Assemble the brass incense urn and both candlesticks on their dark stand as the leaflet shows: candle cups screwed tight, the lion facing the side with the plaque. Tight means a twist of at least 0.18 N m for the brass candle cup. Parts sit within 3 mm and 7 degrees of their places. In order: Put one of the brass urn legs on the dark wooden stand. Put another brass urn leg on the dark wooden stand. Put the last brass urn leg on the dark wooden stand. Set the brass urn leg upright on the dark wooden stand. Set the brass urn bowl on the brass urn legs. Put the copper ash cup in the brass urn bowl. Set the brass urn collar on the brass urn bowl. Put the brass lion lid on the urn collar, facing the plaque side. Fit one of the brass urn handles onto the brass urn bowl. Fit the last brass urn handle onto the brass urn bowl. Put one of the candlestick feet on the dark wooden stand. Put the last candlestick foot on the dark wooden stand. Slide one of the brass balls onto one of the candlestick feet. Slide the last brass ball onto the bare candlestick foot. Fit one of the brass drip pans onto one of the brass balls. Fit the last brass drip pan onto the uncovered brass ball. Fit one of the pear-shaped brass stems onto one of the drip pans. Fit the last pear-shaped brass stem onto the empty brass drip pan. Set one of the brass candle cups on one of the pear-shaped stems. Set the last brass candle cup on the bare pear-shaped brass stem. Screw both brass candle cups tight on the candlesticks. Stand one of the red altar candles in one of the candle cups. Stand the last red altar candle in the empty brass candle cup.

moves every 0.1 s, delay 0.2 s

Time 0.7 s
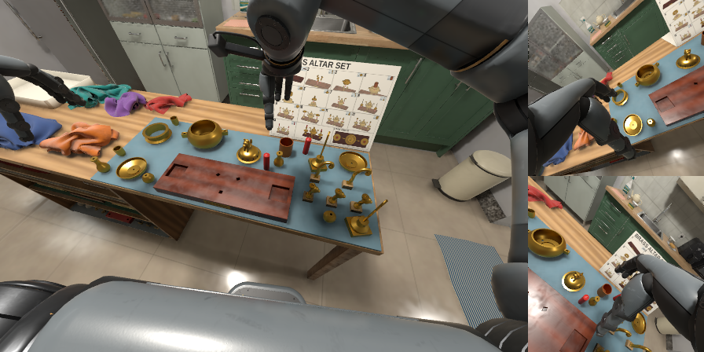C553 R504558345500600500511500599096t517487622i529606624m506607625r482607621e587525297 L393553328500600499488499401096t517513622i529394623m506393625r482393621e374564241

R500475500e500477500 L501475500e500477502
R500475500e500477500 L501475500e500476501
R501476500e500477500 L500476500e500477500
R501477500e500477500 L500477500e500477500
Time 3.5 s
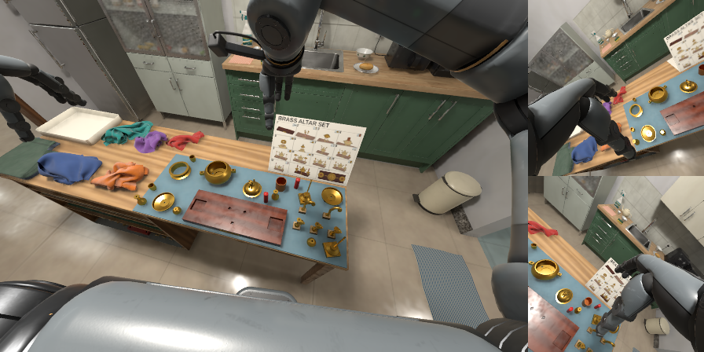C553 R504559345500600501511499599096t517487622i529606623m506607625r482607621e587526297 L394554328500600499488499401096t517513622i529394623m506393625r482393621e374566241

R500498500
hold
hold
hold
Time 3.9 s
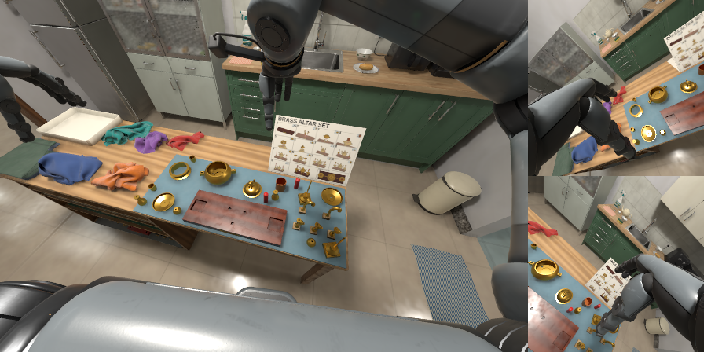C553 R504558345500600500511500599096t517487622i529606623m506607625r482607621e587526297 L393553328500600499488499401096t517513622i529394623m506393625r482393621e374566241

Rr501490501
Rr504458495
Rr505437468
Rr504449449
Rr501477454
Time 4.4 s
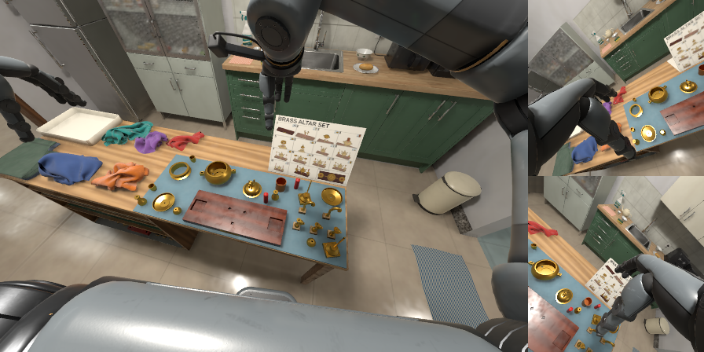C553 R504558345500600500511500599096t517487622i529606624m506607625r486563614e587526297 L393553328500600499488499401096t517513622i529394623m506393625r482393621e374566241

hold
hold
Rr500500498 L500501500
L501508501500502500500
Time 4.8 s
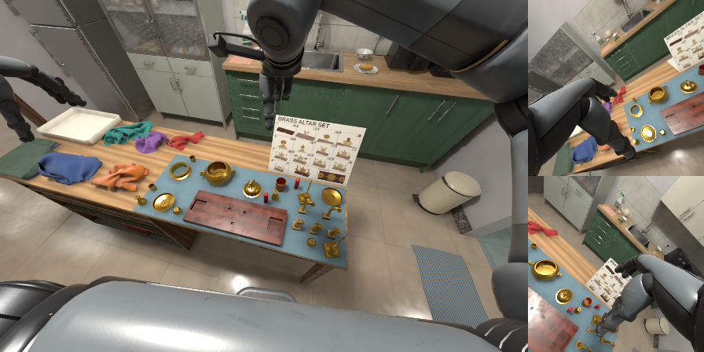C553 R504558345500600500511500599096t517487622i529606623m506607625r487540568e587526297 L393553328500600499488499401096t517513622i529394623m506393625r482393621e374565241

L503517502500504500500
Rr500500499 L505529503500507500500
L506541504500509500500
L507547504501511500500
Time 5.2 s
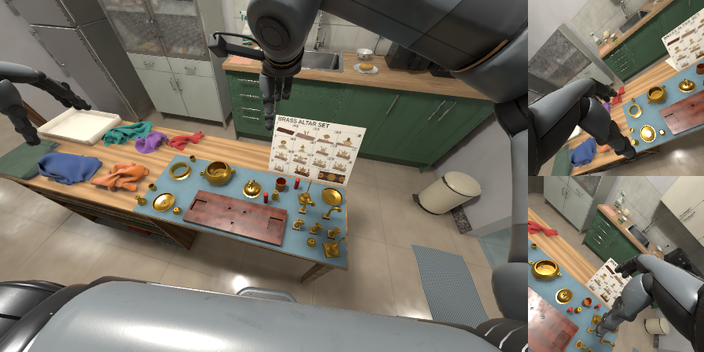C553 R504558345500600500511500599096t517487622i529606624m506607625r487540567e587526297 L394558329500600499484499401096t517513622i529394623m506393625r482393621e375570239

L508550504501512500500e509520484
L508550505500512500500e508516486
L508550505500511500500e508515488
L508551504501511500500e508514489
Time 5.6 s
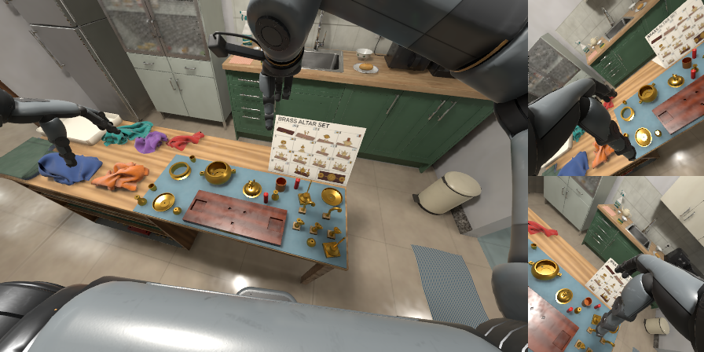C553 R504558345500600500511500599096t517487622i529606623m506607625r487540567e587526297 L398582331500600499465499406096t517513622i529394623m506393625r482393621e378579233

L508551504501512500500
L507548504500511500500
L506544504500510500500
L505533503501508500500
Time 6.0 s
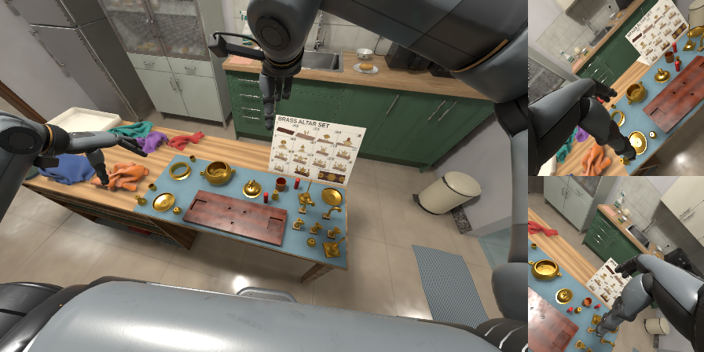C553 R504558345500600500511500599096t517487622i529606624m506607625r487540567e587526297 L401604333500600500449500414096t517513622i529394623m506393625r482393621e381584230

L504521502501505500500
L502510501
L501503500
hold
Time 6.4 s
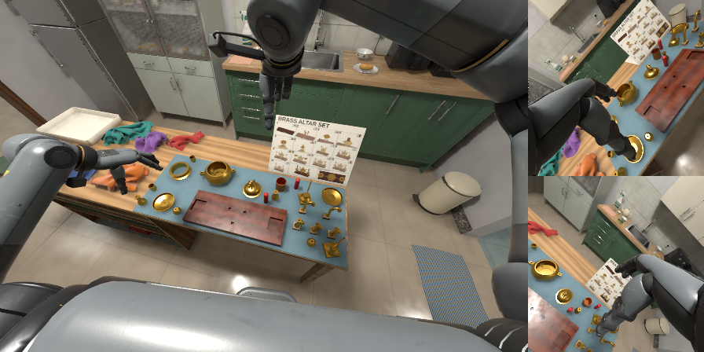C553 R504558345500600500511500599096t517487622i529606623m506607625r487540567e587526297 L403615334500600500442500418096t517513622i529394623m506393625r482393621e383586229

hold
hold
R499501499500500501500
R496503497499499503500
R492505495497498506500
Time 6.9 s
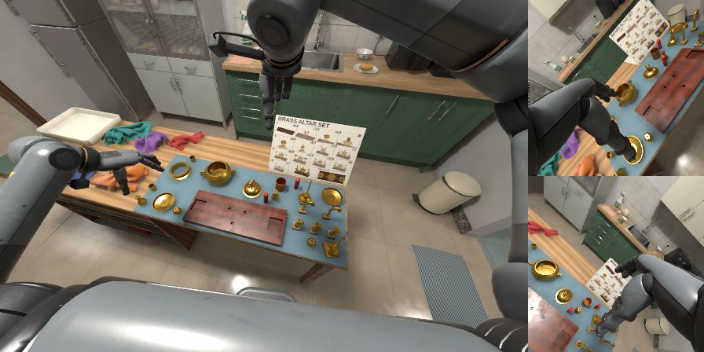C553 R504558345499600500511500599096t517487622i529606623m506607625r487540567e587526297 L403615334500600500442500418096t517513622i529394623m506393625r482393621e383586229

R487508492495498510500
R482509488493497514500e504512501
R478509485492497518500e506514500
R475507482490497521500e508517499
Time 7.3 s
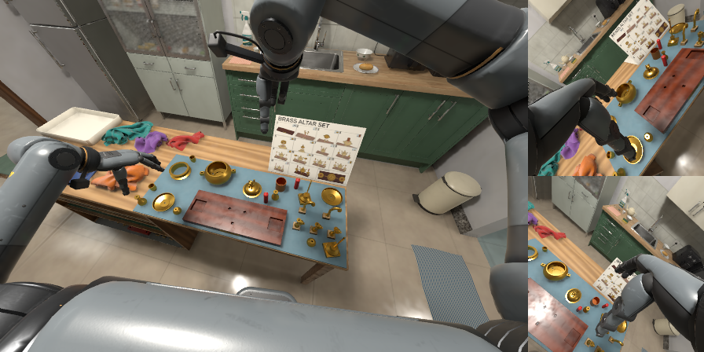C553 R498562341485599493507508599096t517487622i529606623m506607625r487540567e589530298 L403615334500600500442500418096t517513622i529394623m506393625r482393621e383586229

R472505478487498525500e508523499
R471500476485499528500e509526498
R471493474483500532500e510529496
R472484473479502535500e512530494
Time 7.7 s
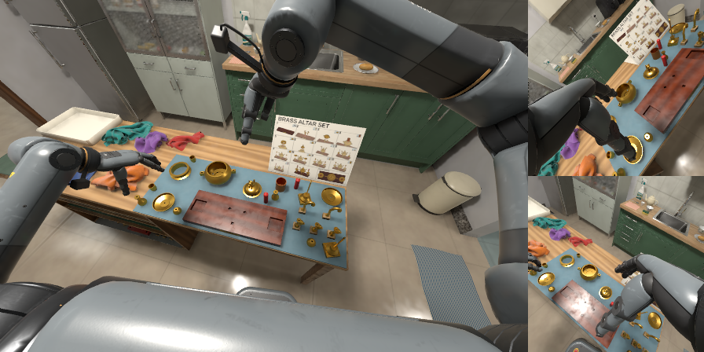C553 R485563332452584475498527596096t517487622i529606623m506607625r487540567e592539297 L403615334500600500442500418096t517513622i529394623m506393625r482393621e383586229

R476474476476504538500e513533491
R482465481473506540500e513536489
R491457487470508542500e513538486
R503451497467511543500e514540482
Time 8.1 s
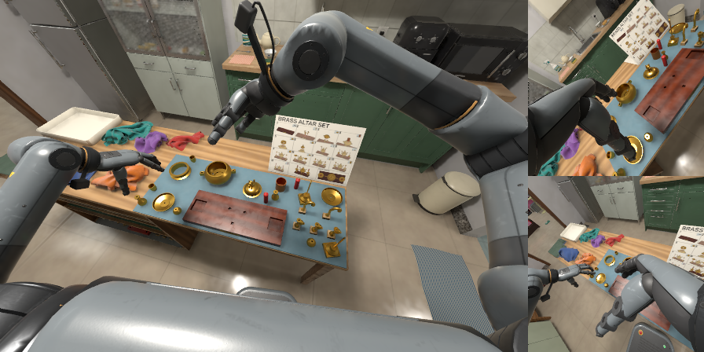C553 R474554322420543459483549585096t517487622i529606623m506607625r487540567e597554294 L403615334500600500442500418096t517513622i529394623m506393625r482393621e383587229

R516448510464513544500e514541478
R530450522461514546500e512540475
R545457534458516546500e512540471
R561469546456518546500e511539468
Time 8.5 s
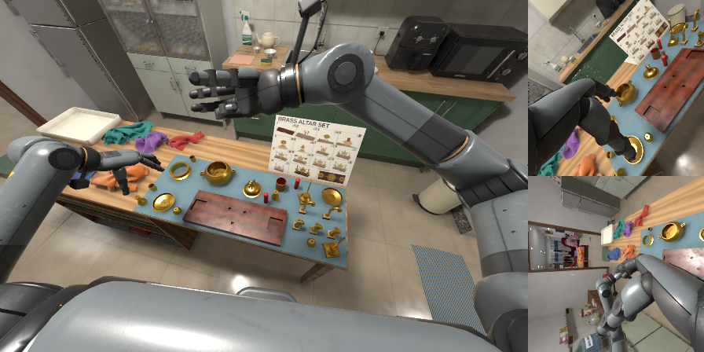C553 R476529323410466472456567560096t517487622i529606623m506607625r487540567e603569285 L403615334500600500442500418096t517513622i529394623m506393625r482393621e383586229

R574486553454519546500e510538464
R584507556453520546500
R591529554453522546500e507533458
R595552547452523545500e505530456
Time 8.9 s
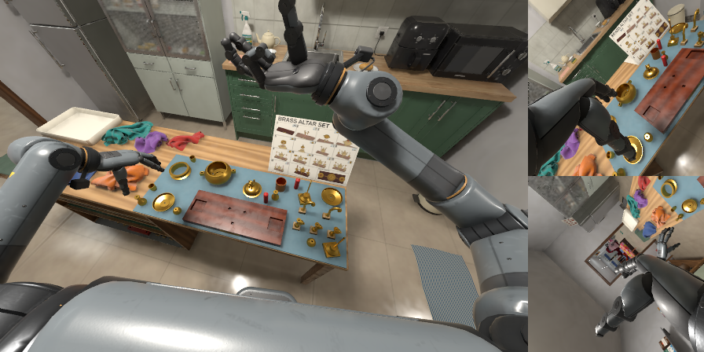C553 R511518349462418543421553531096t517487622i529606623m506607625r487540567e608584270 L403615334500600500442500418096t517513622i529394623m506393625r482393621e383586229

R594573535452525543500e504526454
R590589518453527541500e502522454
R586600500454528539500e501518453
R583603484455529538500e499515454
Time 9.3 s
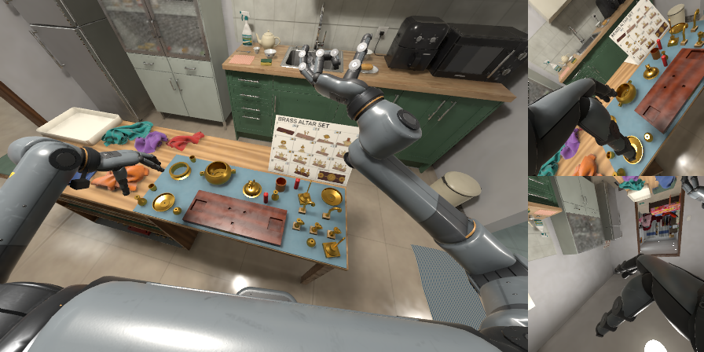C553 R549543365522457587409522534096t517487622i529606623m506607625r487540567e610594250 L403615334500600500442500418096t517513622i529394623m506393625r482393621e383586229

R578591473458528535500e497511460
R569571469465525532500e496508468
R559553468472522529500e495506475
R551542467476519526500e495505478
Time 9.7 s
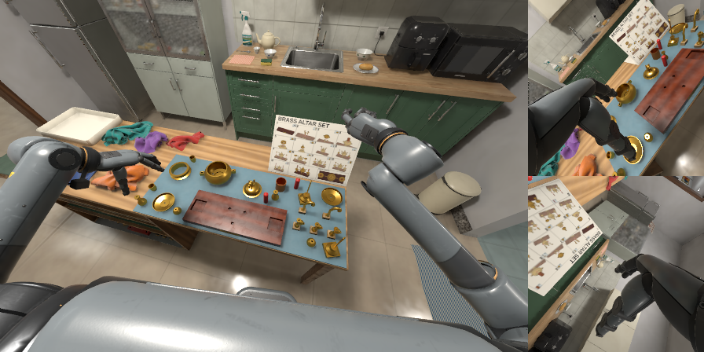C553 R585587357559535573421505561096t517487622i529606623m506607625r487540567e610599232 L403615334500600500442500418096t517513622i529394623m506393625r482393621e383586229

R542534465479516525500e495504480
R534528462482515524500e496503480
R528523462484513523500e496502481
R523518463485511521500
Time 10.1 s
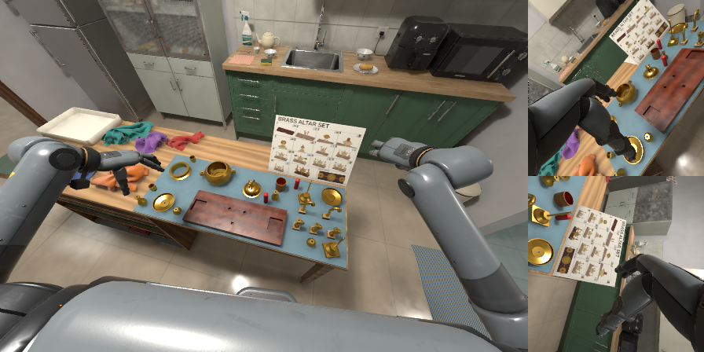C553 R605606341551577539439500579096t517487622i529606623m506607625r487540567e608601222 L403615334500600500442500418096t517513622i529394623m506393625r482393621e383586229

R518513465487510520500
R514509468489509518500
R511505471491508516500
R508503474493506514500
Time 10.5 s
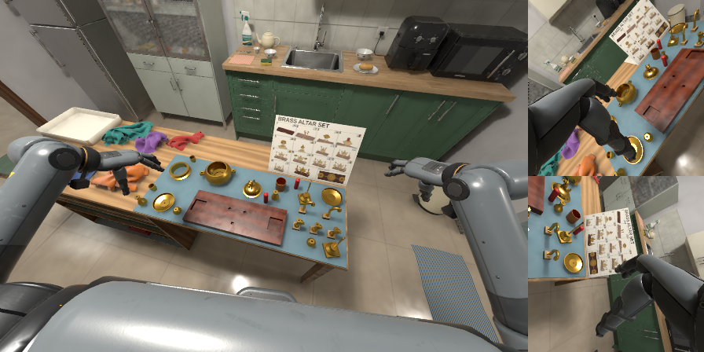C553 R613614324527595515452500588096t517487622i529606623m506607625r487540567e606601215 L403615334500600500442500418096t517513622i529394623m506393625r482393621e383586229

R506501477494505513500e499497489
R504500481495504511500
R503499486496503508500
R502499490497502505500
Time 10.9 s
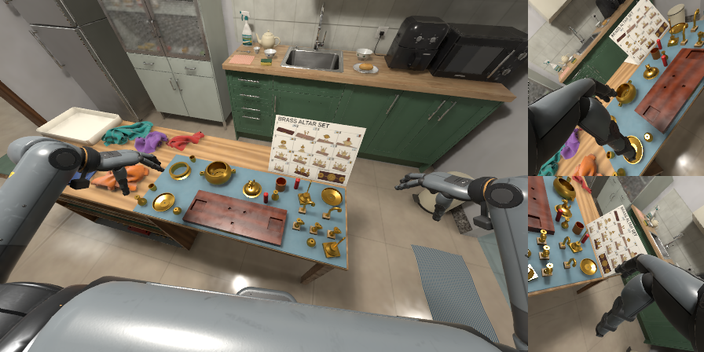C553 R616615312506600503461499592096t517487622i529606623m506607625r487540567e605600210 L403615334500600500442500418096t517513622i529394623m506393625r482393621e383586229

R502499493498501503500
R501500496499501502500
hold
hold
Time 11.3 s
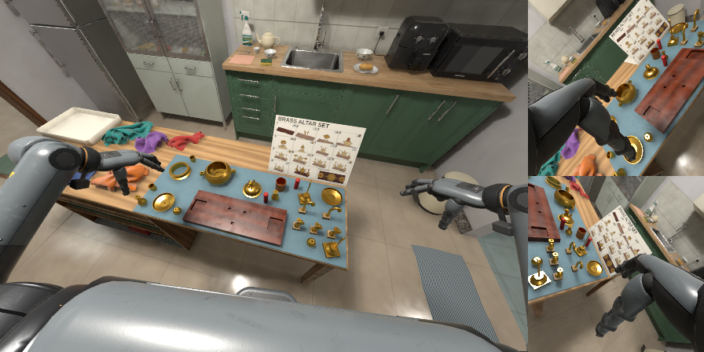C553 R617615308500600500463500593096t517487622i529606623m506607625r487540567e604600208 L403615334500600500442500418096t517513622i529394623m506393625r482393621e383586229

hold
B499500502
B498500509
B496500519
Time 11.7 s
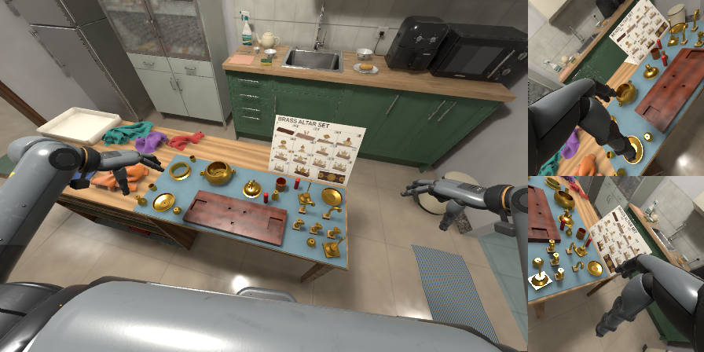C553 R617615308500600500463500593096t517487622i529606623m506607625r487540567e604600208 L403615334500600500442500418096t517513622i529394623m506393625r482393621e383586229

R499499500 L499500499 B493500531
L498500498 B491500540
R498499500 B489499548
B487499555
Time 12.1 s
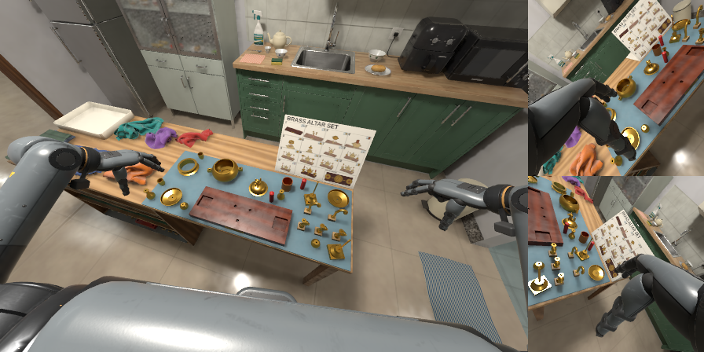C553 R616615309500600500463500593096t517487622i529606623m506607625r487540567e604600207 L403615333500600500442500418096t517513622i529394623m506393625r482393621e383586232

R500500500500499500500 B485499561
L500499499 B484499567
B482499572
R499499500 L499500499 B481499577
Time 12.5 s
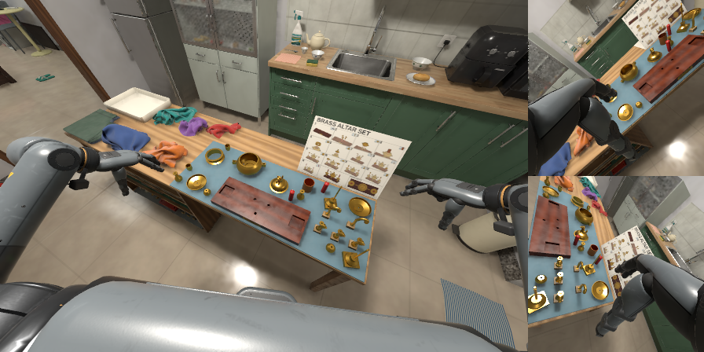C553 R616615309500600500462500593096t517487622i529606623m506607625r487540567e604600209 L403615333500600500442500418096t517513622i529394623m506393625r482393621e383586229

B481499579
B481498581
B481498580
B481498578
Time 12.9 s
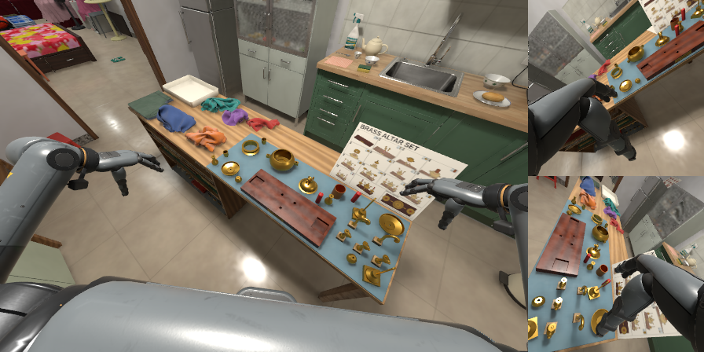C553 R616615309500600500462500593096t517487622i529606623m506607625r487540567e605600209 L403615333500600500442500418096t517513622i529394623m506393625r482393621e383586229

B482498575
B483498572
B484499566
R501501500 B485499560
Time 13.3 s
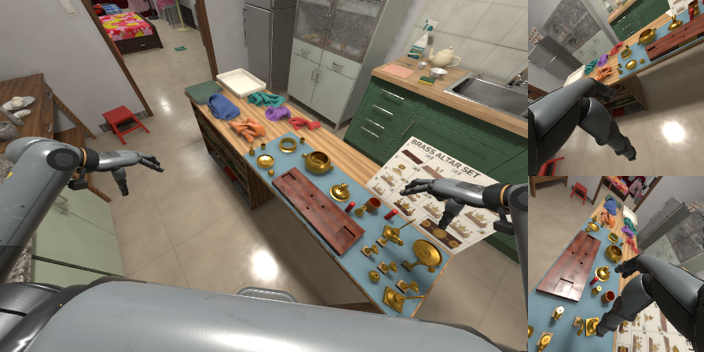C553 R616615309500600500462500593096t517487622i529606623m506607625r487540567e604600207 L403615333500600500442500418096t517513622i529394623m506393625r482393621e383586233

B487499553
B489499547
R501500500 L501500501 B491499537
R501500500 L502500501 B493499528
